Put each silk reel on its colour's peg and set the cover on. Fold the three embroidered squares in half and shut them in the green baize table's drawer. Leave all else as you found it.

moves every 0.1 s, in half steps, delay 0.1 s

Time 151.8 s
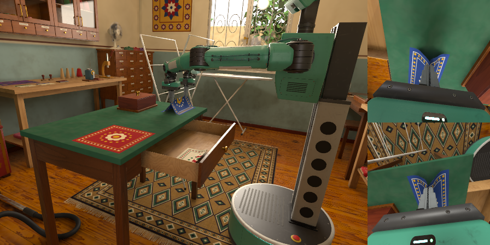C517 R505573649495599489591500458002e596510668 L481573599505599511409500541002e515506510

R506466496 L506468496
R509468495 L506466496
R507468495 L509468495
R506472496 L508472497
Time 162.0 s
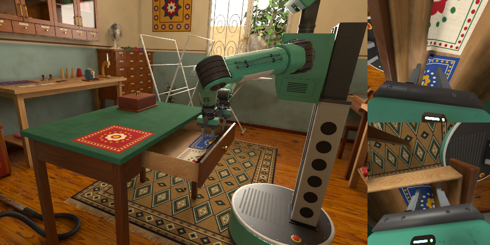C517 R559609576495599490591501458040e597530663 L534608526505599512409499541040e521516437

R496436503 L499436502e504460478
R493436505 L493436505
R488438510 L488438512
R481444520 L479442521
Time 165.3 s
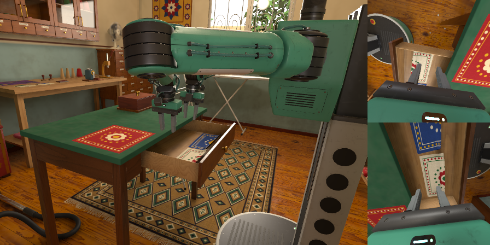C517 R506578504495599490591501459040e562512586 L482577453505599512409500541040e479500360

B500549500
B499543500
B499535500
B500527501
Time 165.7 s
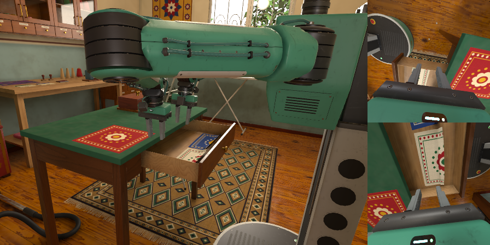C517 R498578486495599490591501459040e554512568 L474577436505599511409500541040e471500342

B500519500
B500509499
hold
hold
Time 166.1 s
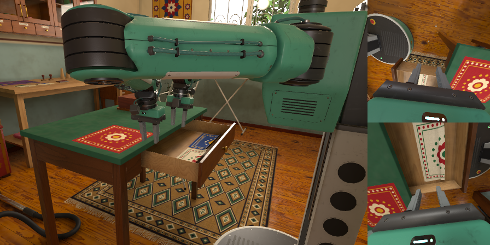C517 R495578482495599490591500459040e551511563 L471577432505599511409500541040e469500336

hold
hold
hold
hold
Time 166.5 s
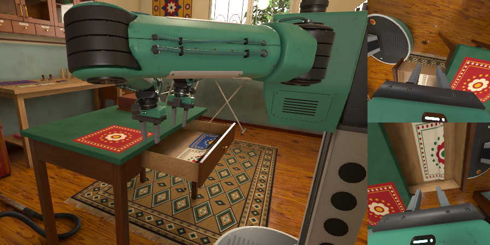C517 R495578482495599490591500459040e550511563 L471577431505599511409500541040e470500335

hold
R488498505 L488498505
R471500513 L471500513
R456500521 L456502521
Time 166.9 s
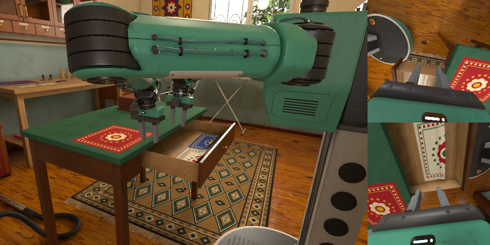C517 R492578483495599490591500459040e550511562 L468577433505599511409500541040e469501336

R443500525 L445502526
R432500529 L432500529
R424500532 L426500533
R422500535 L423500533e486500547
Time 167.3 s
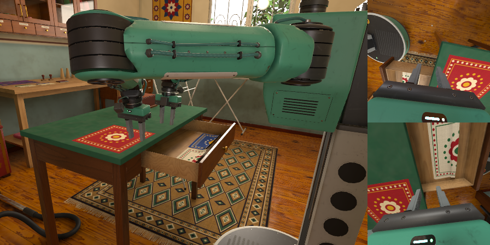C517 R477579490495599490591500459040e546512558 L453578439506599511409501541040e467502344

R422500535 L423502533
R421498534e468498466 L423500533
R421498533 L423500533
R423500533 L421502533
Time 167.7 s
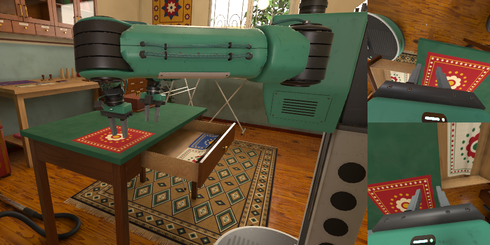C517 R459579497495599489591500459040e539512552 L435578446506599511409501541040e464502355

R423502533 L423504533
R421504534 L423506533
R426512533499500502500 L429512532
R446522524 L446524523
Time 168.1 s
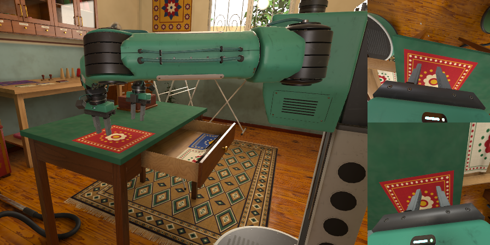C517 R441581505496599489591499459040e531513540 L418580454506599511409501541040e463506369

R466530514 L468532515
R484526505 L486526506
R497518501 L496518503
R504508502 L503508499499500502500
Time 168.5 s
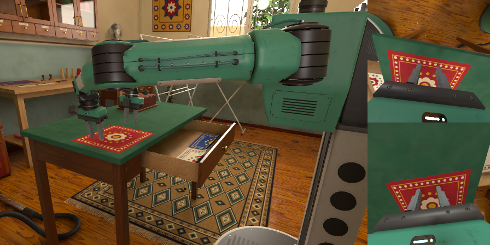C517 R436587507495599489591500459040e528517535 L413587456506599511409501541040e463510375

hold
hold
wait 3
R503496499 L503496499
R505494498 L505492498
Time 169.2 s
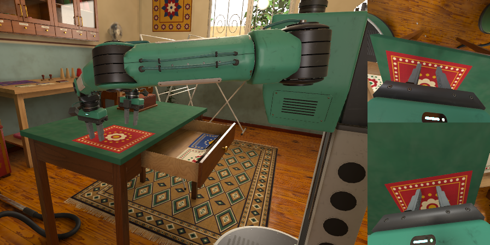C517 R436587507495599489591500459040e528517535 L413587456505599511409500541040e463510375

R505492498
hold
hold
R504500500
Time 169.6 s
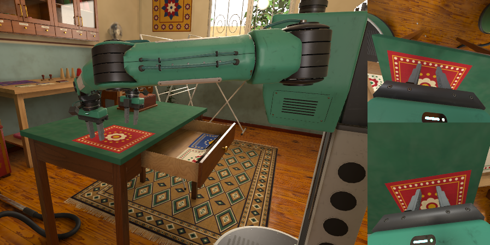C517 R437586507495599489591500459040e529516535 L414586455505599511409500541040e463510375

R504504500 L504502502
R504510502 L502508501
R503514504 L501512503
R504518506500502500500 L500516504
